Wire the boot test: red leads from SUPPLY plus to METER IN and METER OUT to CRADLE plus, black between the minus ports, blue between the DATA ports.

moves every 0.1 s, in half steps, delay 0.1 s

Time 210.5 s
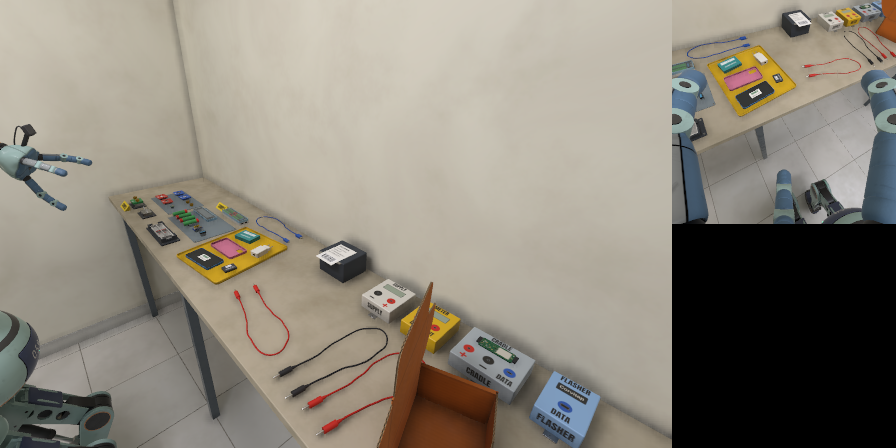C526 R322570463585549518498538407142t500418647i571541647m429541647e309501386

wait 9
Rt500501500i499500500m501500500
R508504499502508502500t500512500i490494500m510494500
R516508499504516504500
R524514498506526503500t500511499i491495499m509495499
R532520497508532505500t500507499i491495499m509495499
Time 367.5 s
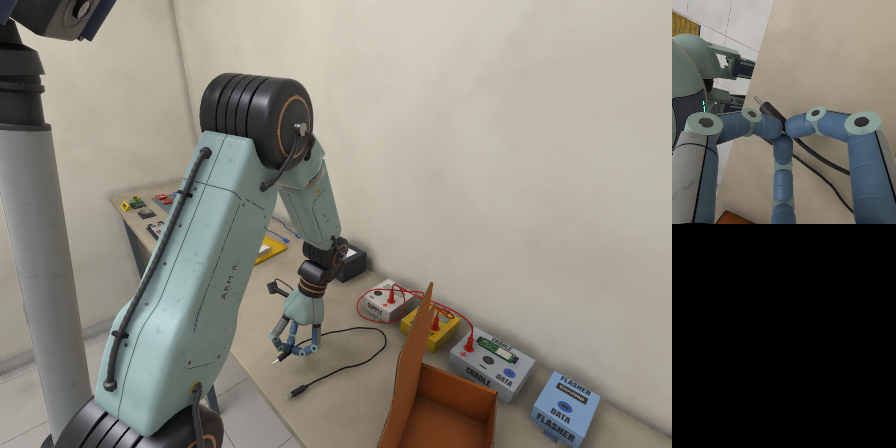C526 R478641384470593480577536552006t500489631i510504631m489505632e479514348

R517412539516504471500
R519412539518504470500
R524414544520504472500
R528418550520504472500
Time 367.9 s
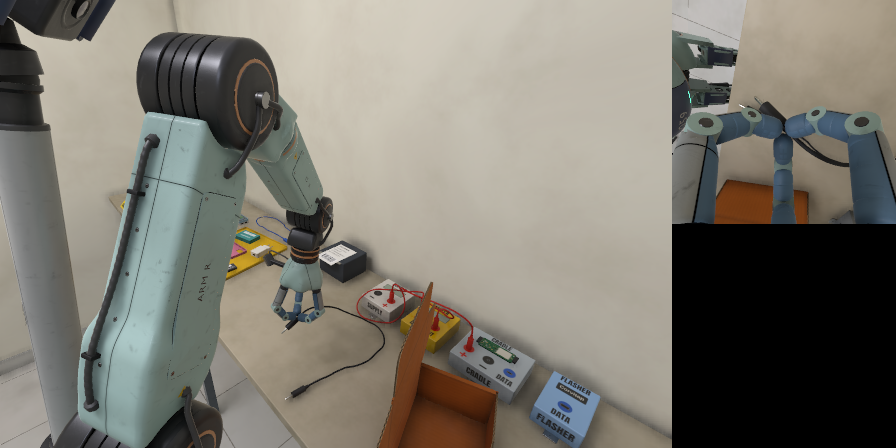C526 R482623392490599492584513553006t500489631i510504631m489505632e471505335

R533426556520504472500
R535432563520506472500i497500499
R540442567520506472500
R546450572522504472500
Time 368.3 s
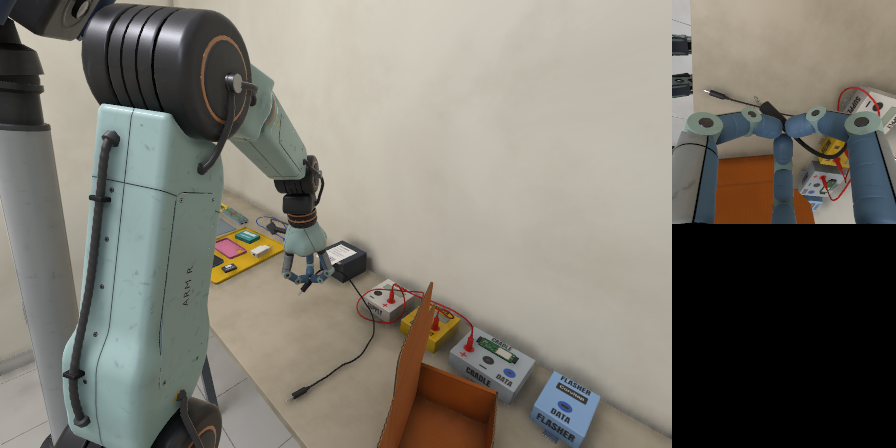C526 R490606405511599507586487550006t500489631i510504631m489505632e467502328

R548462576522504474500t500501500m504499498
R553472580522506472500t500502499i496499498m504498497
R559484579520506472500i495498497m505498497
R562496575520504474500m506497496
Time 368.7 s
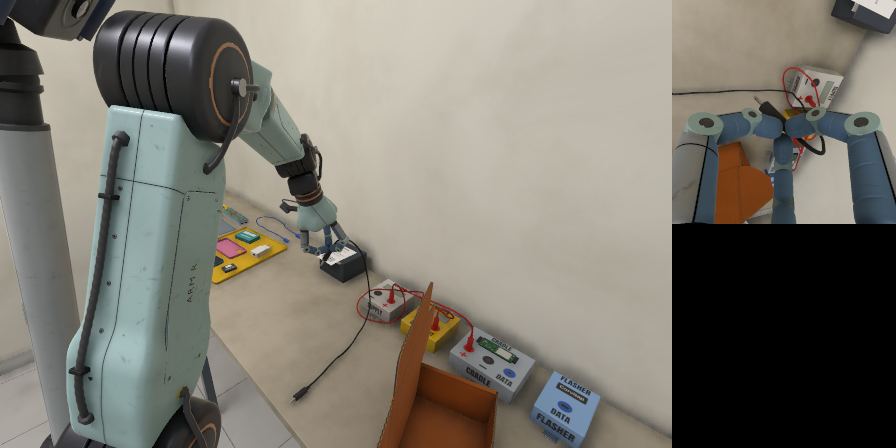C526 R501596422531593521583463542006t500490631i510505631m489505632e467503332

R570514569518506474500t500502499i494497496m507497495
R575532556516506475500t500502499
R574552542514506477500
R571570528510506481500
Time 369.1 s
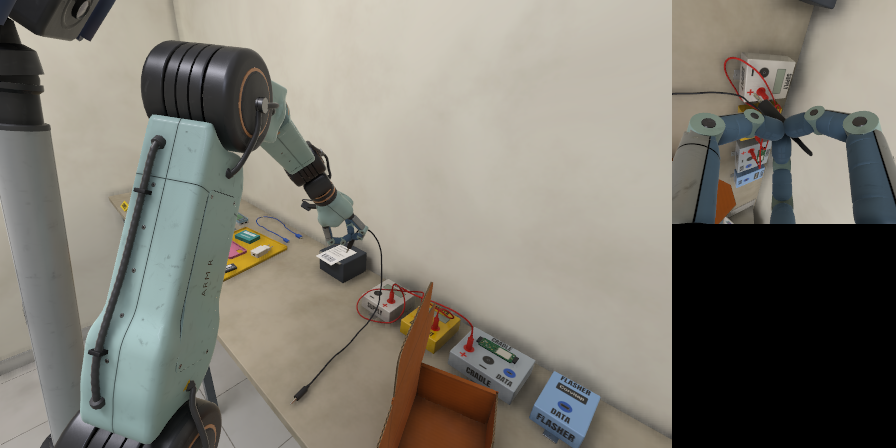C526 R517598437548582530576443533004t500492630i510503631m489503631e470509343

R561582515509506483500
R553592508509504483500
R538592501509502487500
R522582498507502491500
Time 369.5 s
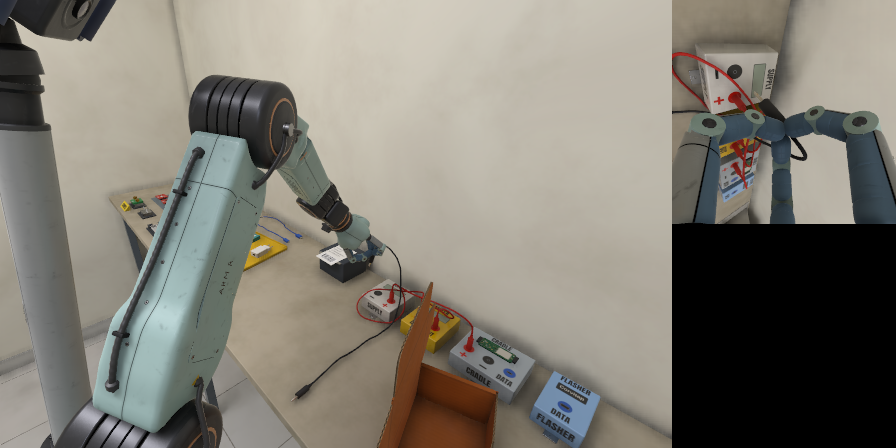C526 R530614442560573534569432525003t500492630i510503631m489503631e475517354

R512564495505502492500
R504542496505500494500t500499500i495500497m505500497
R500524498t500498501i497501499m503501499
Ri498501499
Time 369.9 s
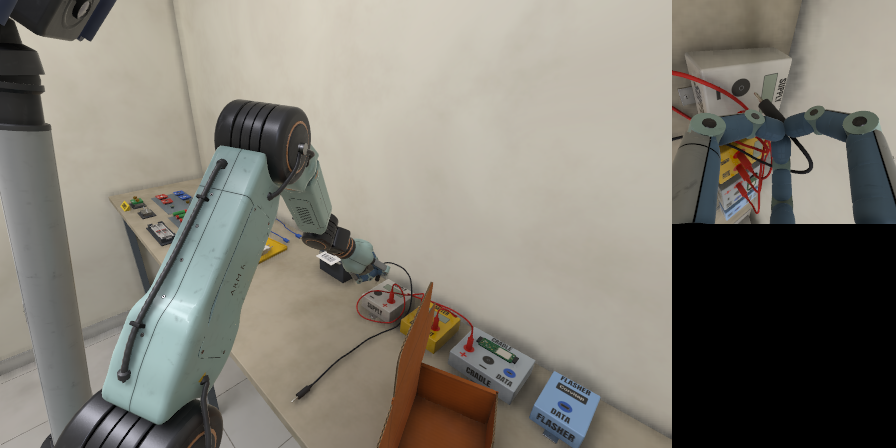C526 R534628442564568537565427521003t500492630i510503631m489503631e478523361

hold
hold
R500502498496500498500
R502506498490500497500
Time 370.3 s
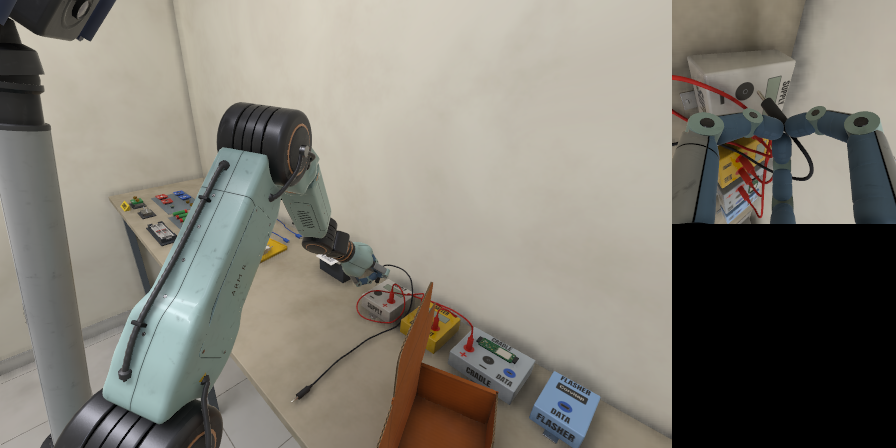C526 R534629442564567537565427521005t500491631i510504632m490504631e478524362

R502510500484500495500
R502512500479500494500
R502512500482500495500
R502506500488500497500
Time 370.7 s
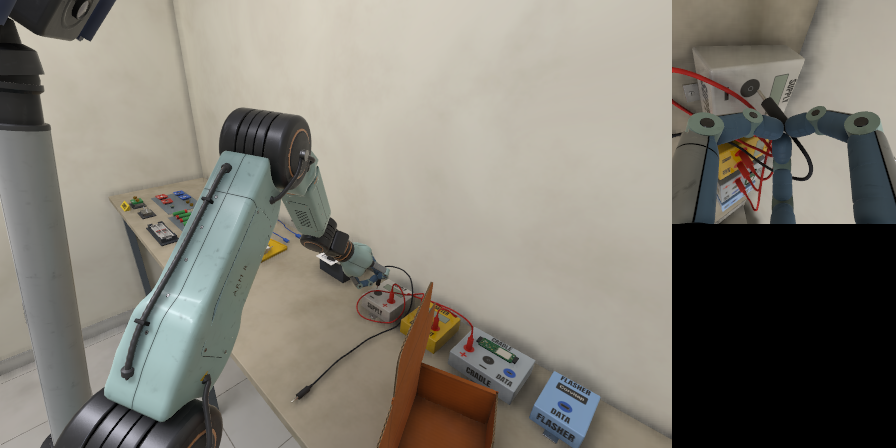C526 R534631441566569529562427529005t500491631i510505632m490504631e478527365

R500504500
hold
hold
hold
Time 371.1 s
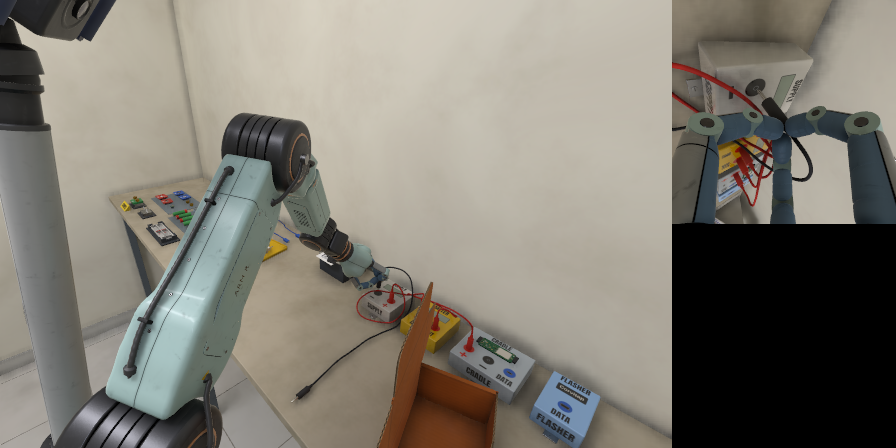C526 R534632441567569525561428533005t500491631i510505632m490504631e478528366

hold
R498504498
R500506498
R502506500
R504506500
R506506500
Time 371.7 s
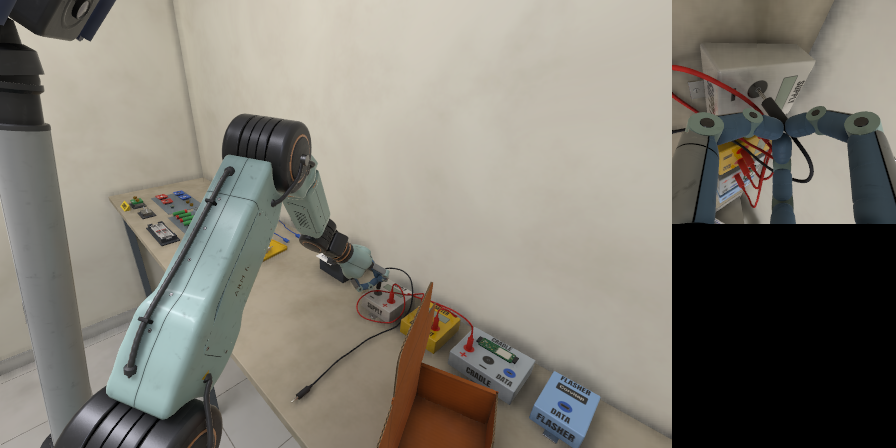C526 R534633441567569525561428533005t500491631i510505632m490504631e478528367

R504506500
R502506500
R500506500i497499498
R500506500i496499498m504500498
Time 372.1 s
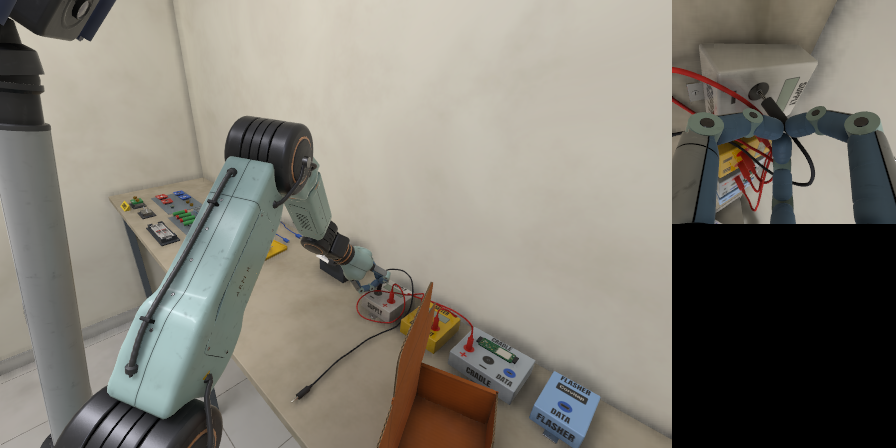C526 R535634441567569525561428533005t500491630i510505632m490504631e479529367

R498506500t500501500i495498497
Rm505499497
Rt500502499i494496495m506498496
Ri493496495m507498496
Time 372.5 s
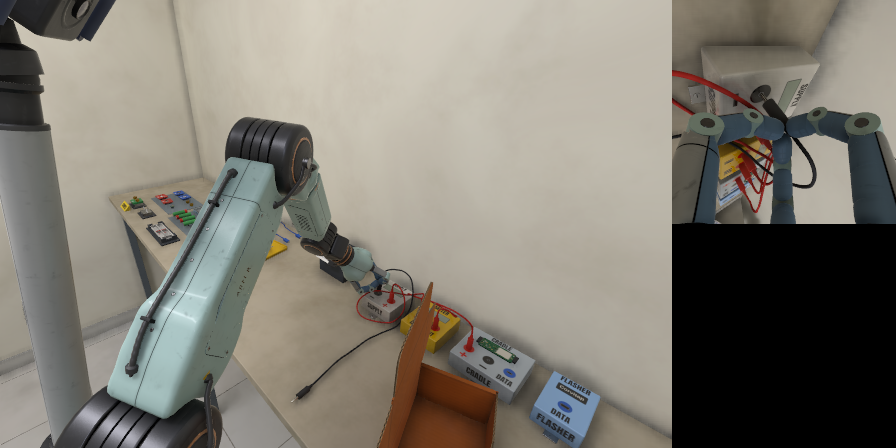C526 R535635441567569525561428533005t500491630i510506632m490504631e479530367

hold
hold
R500506500t500503498i490495493m509497494
R500512500i490495492m510497493
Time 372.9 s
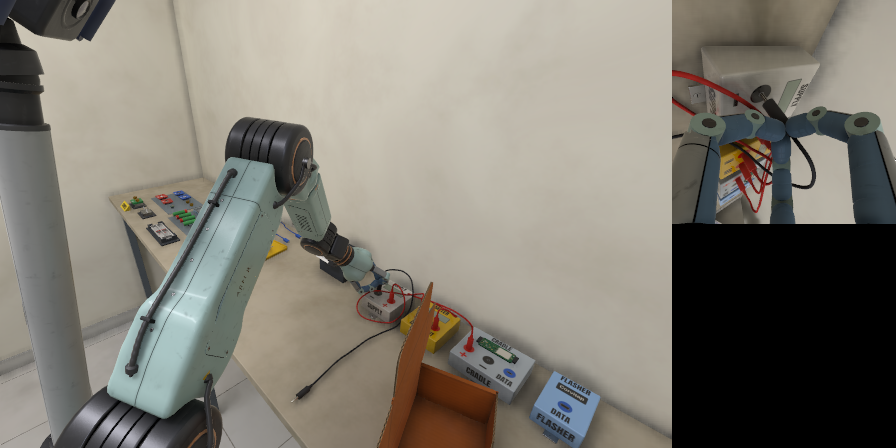C526 R535635441567569525561428533004t500492629i510505632m490503631e479530367

R500512500
R502510500
R502508500
hold
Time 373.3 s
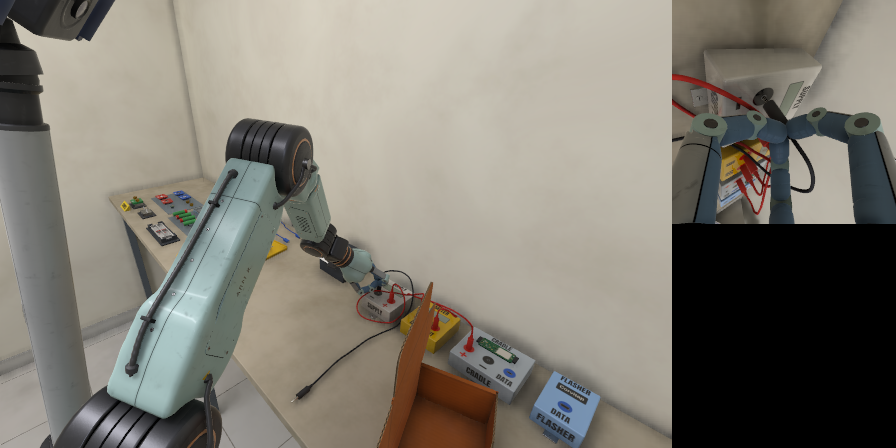C526 R535636441567569526561428533003t500494628i509505631m489502631e479530368

hold
R500500500
hold
hold
